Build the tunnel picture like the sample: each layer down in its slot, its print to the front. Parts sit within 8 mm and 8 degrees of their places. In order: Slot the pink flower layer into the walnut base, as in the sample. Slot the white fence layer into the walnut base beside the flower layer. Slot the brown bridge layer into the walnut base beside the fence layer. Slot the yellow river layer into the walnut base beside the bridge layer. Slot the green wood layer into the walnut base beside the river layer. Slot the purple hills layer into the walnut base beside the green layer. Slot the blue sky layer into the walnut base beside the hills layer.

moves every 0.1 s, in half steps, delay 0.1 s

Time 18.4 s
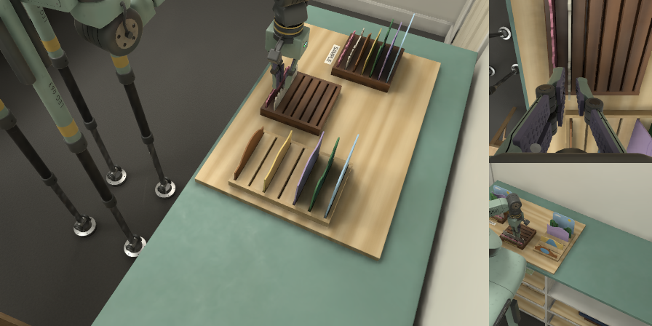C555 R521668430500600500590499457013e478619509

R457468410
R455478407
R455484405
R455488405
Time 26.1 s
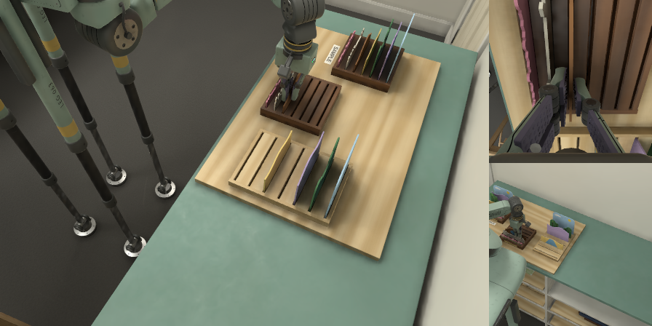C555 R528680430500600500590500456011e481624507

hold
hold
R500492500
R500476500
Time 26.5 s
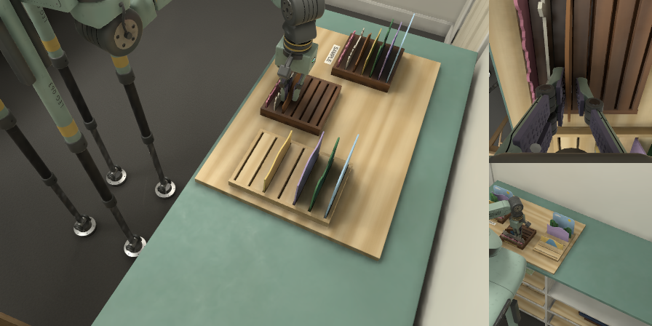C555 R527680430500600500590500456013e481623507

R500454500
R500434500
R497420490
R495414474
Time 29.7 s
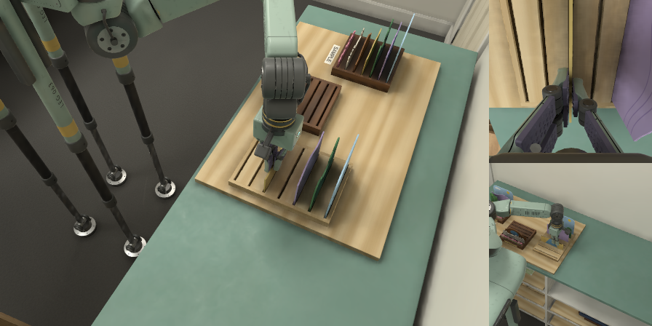C555 R515677374500600500590500457002e505613464

R500478500
R500458502
R500440502
R509436523
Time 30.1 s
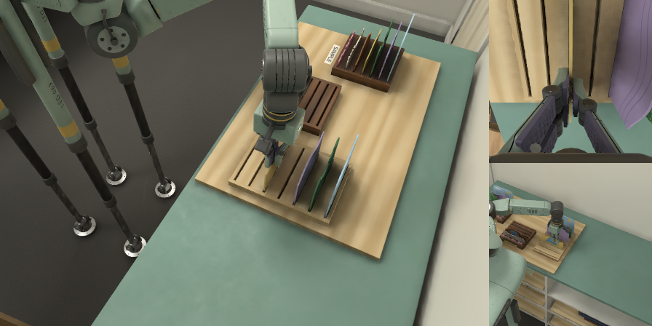C555 R515669374500600500590500457002e504610464

R519446556
R530468585
R534484597
R534492599
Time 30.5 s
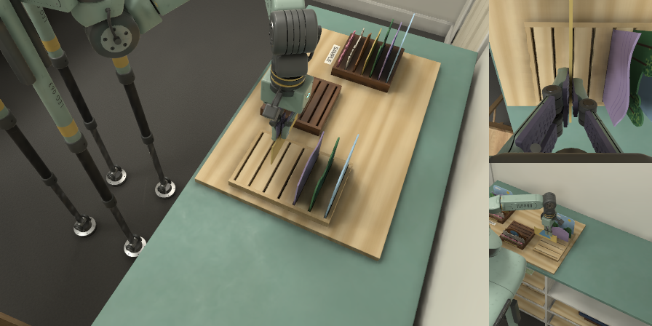C555 R519661386501600499590499457002e500607472

R534496601
R534498603
R534502601
R533504595
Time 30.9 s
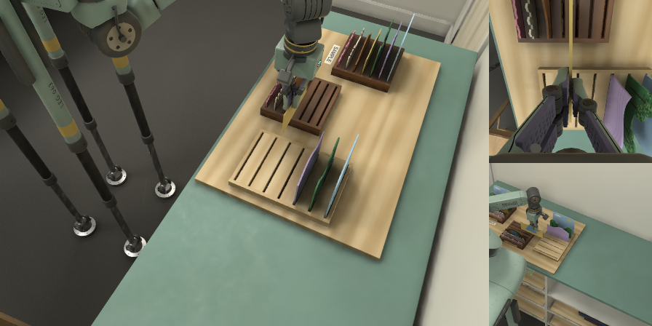C555 R526660407500600499590499457002e493610489

R531508589
R525516574
R518528554
R512532533
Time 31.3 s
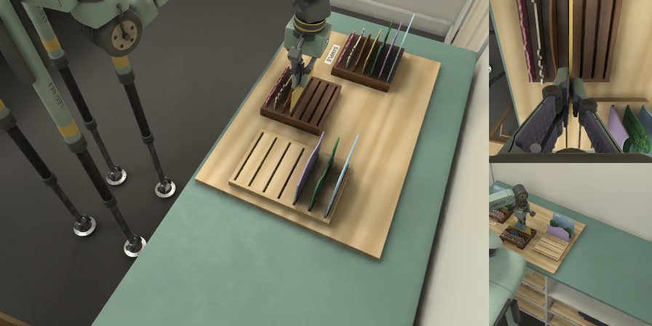C555 R531663424500600500590500457002e485614500

R506532515
R500522504
R500510500
hold
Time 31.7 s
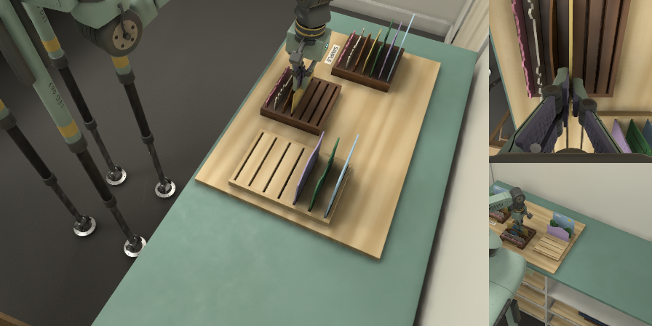C555 R533669427500600500590500457002e484617503

hold
R500502498
R500506498
R500510498
R500512498
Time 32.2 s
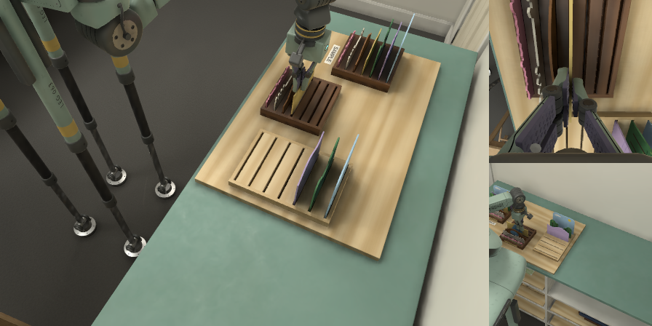C555 R533669427500600500590500457002e484617503

R500510500
R500510500
R500510500
R500510500
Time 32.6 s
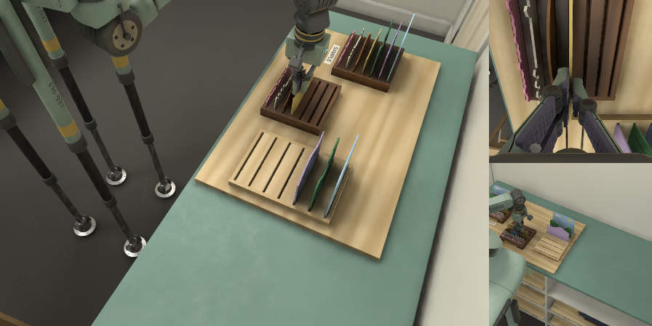C555 R533672427500600500590500457002e484619503

R500512500
R500514498
R500510500
R500510500
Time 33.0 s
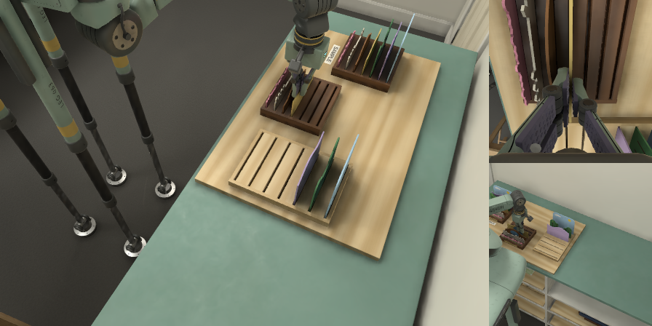C555 R533674427500600500590500456002e484619503

R500508500
hold
hold
R500502500500500500510
R500502500500500500507
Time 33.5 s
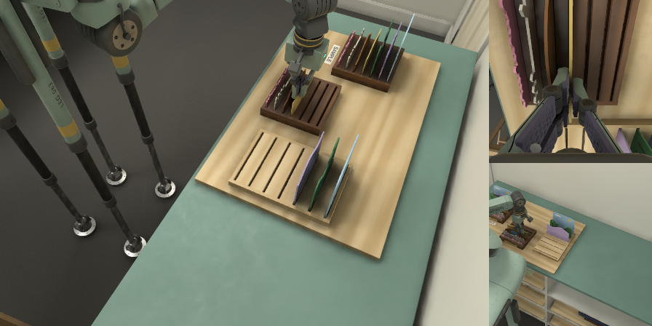C555 R533675427500600500590500456002e484620503

hold
hold
R500492500
R500478500
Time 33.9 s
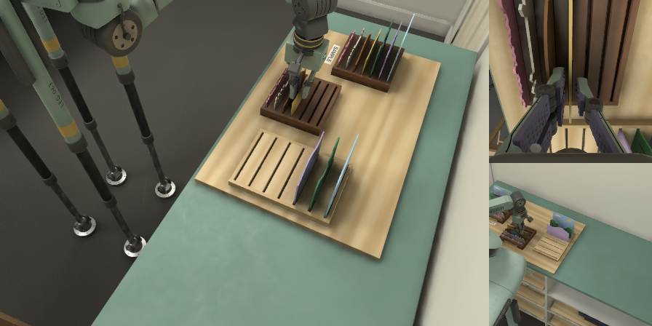C555 R533675427500600500590500456013e484620503

R500456498
R499434494
R503428473
R505436441
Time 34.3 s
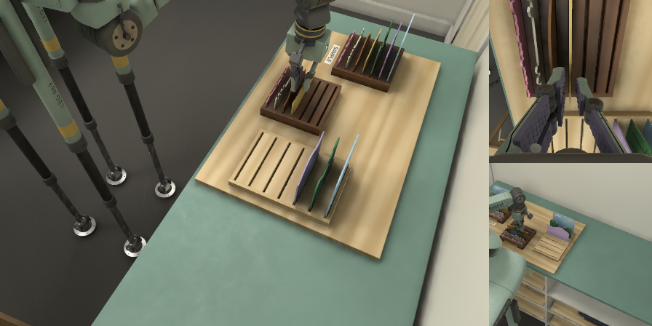C555 R532667427501600500590499457013e484616502

R508450411
R510464396
R509476392
R509482392
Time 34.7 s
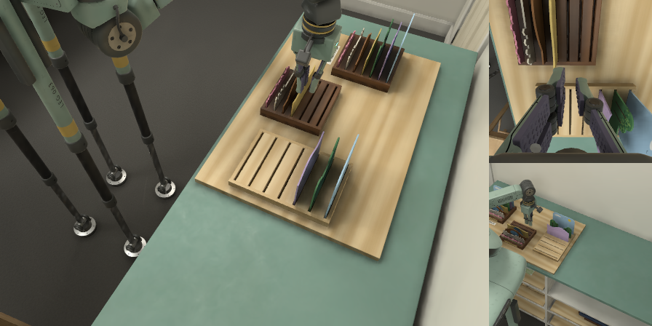C555 R534655408500600500590500456013e494608485

R509484390
R511486390
R511492390
R511496392
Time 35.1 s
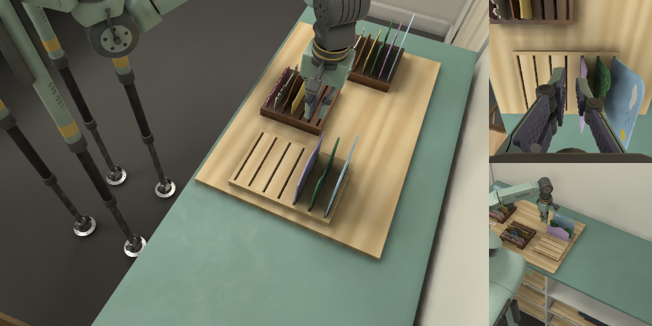C555 R537652385500600500590500456013e502606464

R510508394
R509530404
R508556427
R506578465
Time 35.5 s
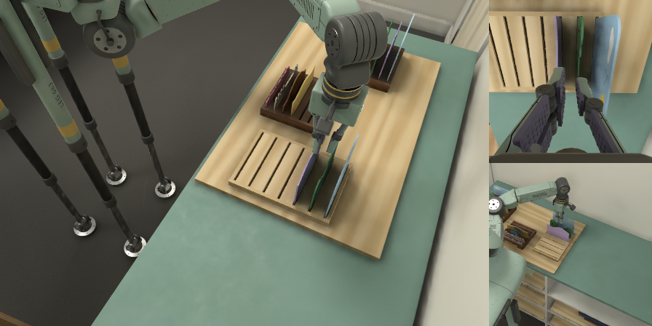C555 R539655364500600501590500456013e507608446

R501586492
R500574502
R500556502
R500544502
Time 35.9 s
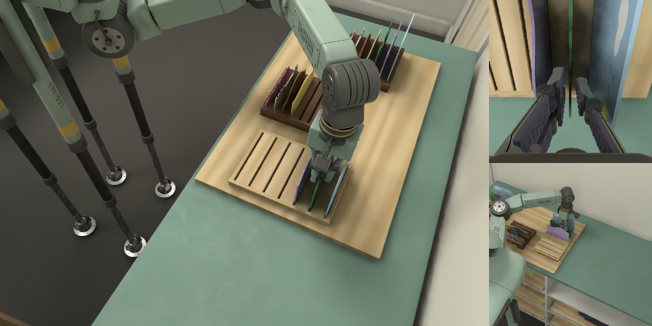C555 R539669362500600500590500456013e509614446

R500528502
hold
hold
hold
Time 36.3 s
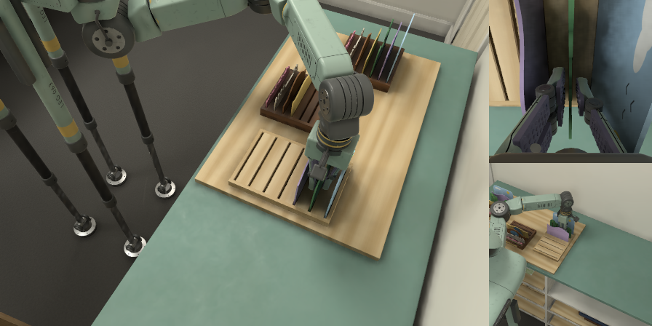C555 R539676362500600500590500457013e509617447

hold
R500500500500500500487
hold
hold
hold
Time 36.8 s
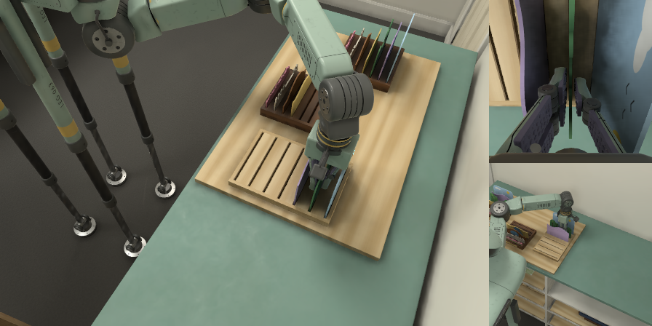C555 R539676362500600500590500457006e509617447

hold
hold
hold
hold
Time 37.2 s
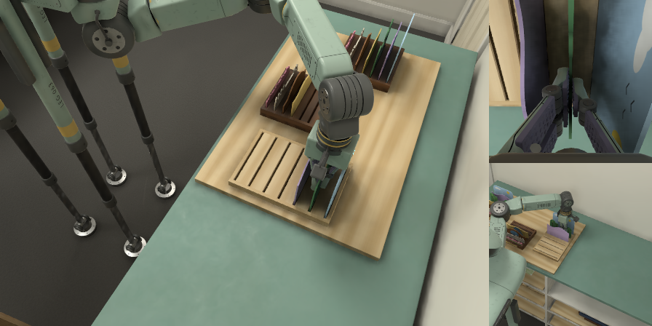C555 R539676362500600500590500457002e509617447

R500498500
R500486500
R500468500
R500444500
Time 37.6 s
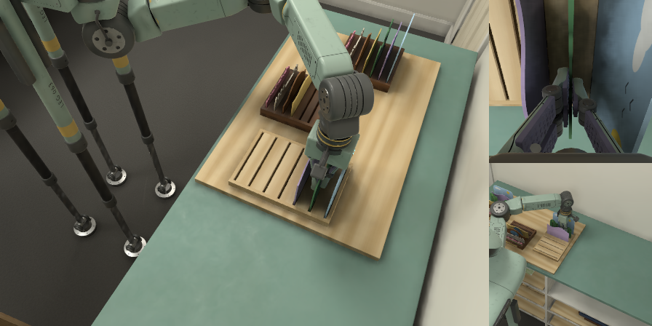C555 R539675362500600500590500457002e509617447

R502424502
R506408513
R510404531
R517412556
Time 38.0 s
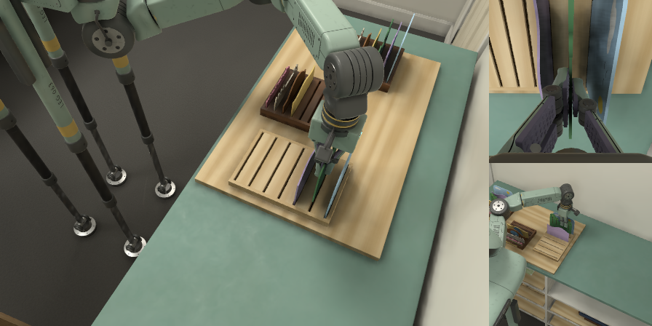C555 R540658364501600500590499456002e506608448

R519430576
R515454595
R508474604
R501492611
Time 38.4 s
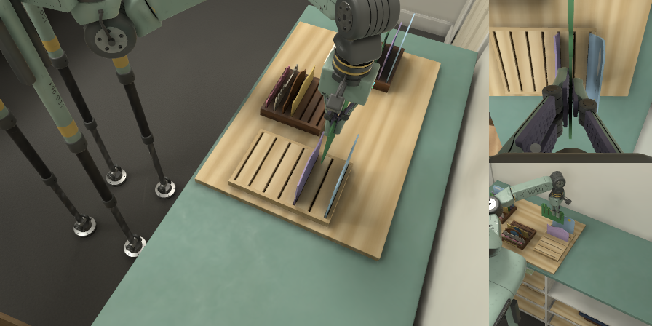C555 R543645380501600500590499457002e502603462

R497504611
R491514612
R488520606
R484528607
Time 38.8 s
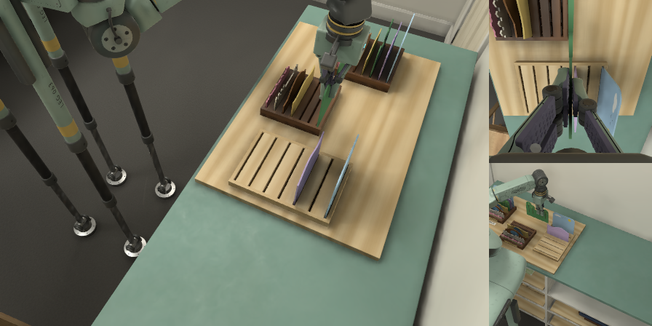C555 R541646403501600500590499456002e495605481

R484536603
R486552584
R491562559
R496568531
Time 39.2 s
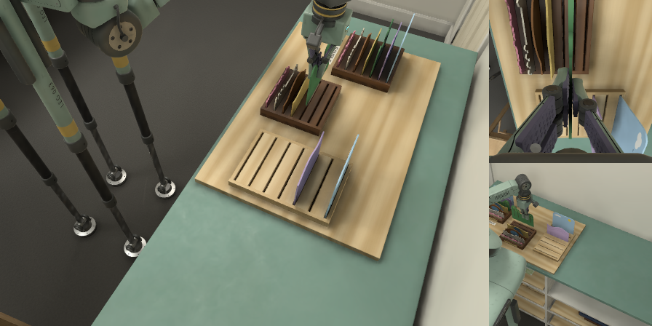C555 R538655422501600500590499457002e487612497

R497562510
R500548500
R500534500
R500518500
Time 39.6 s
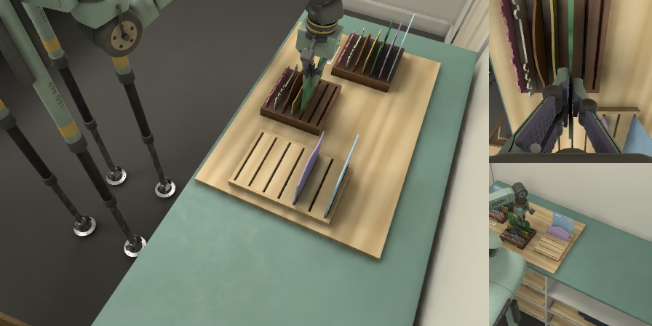C555 R538666425500600500590500456002e487617499

hold
hold
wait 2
R500502500
R500506500
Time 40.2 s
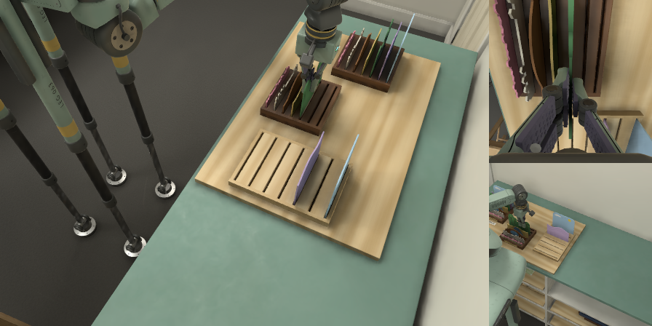C555 R538668425500600500590500457002e487617499

R500510500
R500512500
R500512500
R500512500
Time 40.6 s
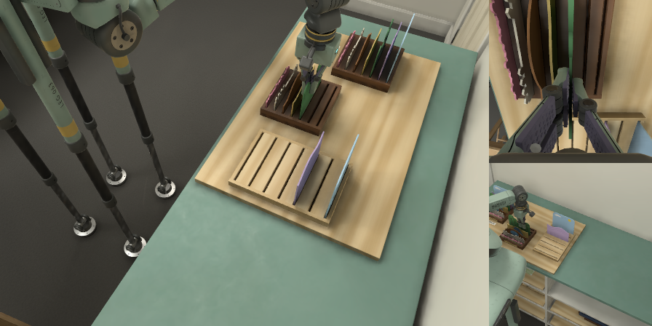C555 R538670425500600500590500456002e487618499

R500512500
R500512500
R500512500
R500510500
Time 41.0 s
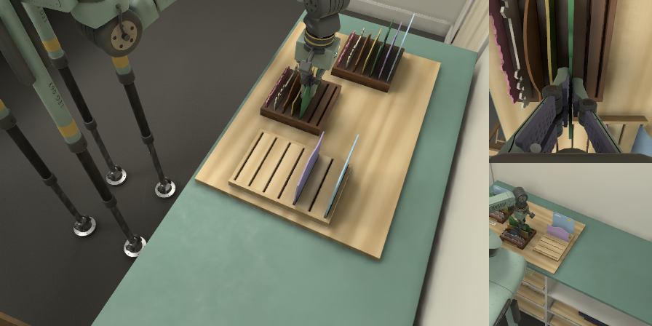C555 R538673425500600500590500457002e487619500

R500508500
hold
hold
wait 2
R500500500500500500510
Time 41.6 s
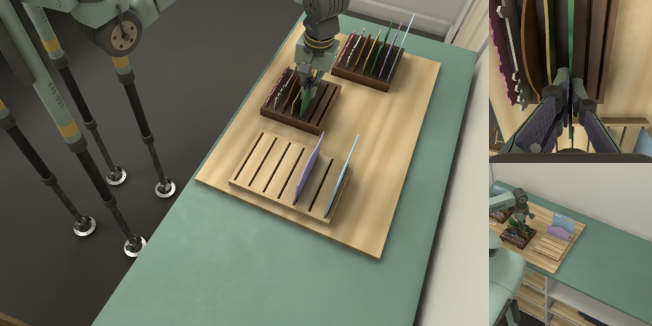C555 R538674425500600500590500457002e487620500

R500500500500500500507
hold
hold
R500498500
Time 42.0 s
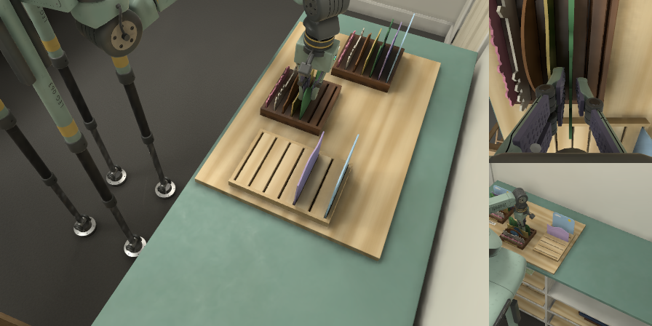C555 R538674425500600500590500457013e487620500

R500484500
R500464500
R500438500
R500420496
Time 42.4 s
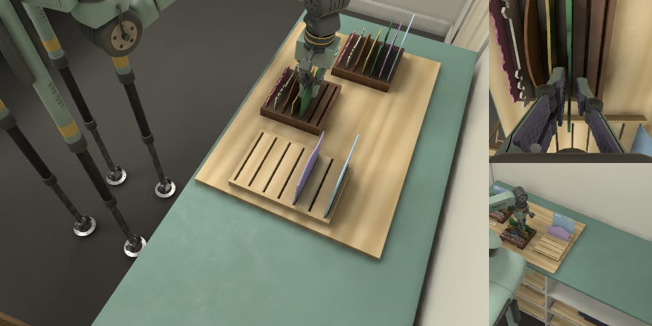C555 R538669425500600500590500457013e487617499

R497406478
R494406452
R491428421
R488454399
